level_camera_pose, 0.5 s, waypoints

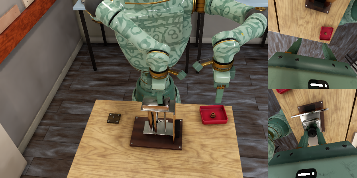R 37 723 737, 0 100 0, -13 0 -99, 28. L 247 679 700, 0 100 -1, 16 1 99, 72. Camera 955, -6 67 74, 100 10 0
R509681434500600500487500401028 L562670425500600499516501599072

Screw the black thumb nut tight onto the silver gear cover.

R509681433501600500496500400043
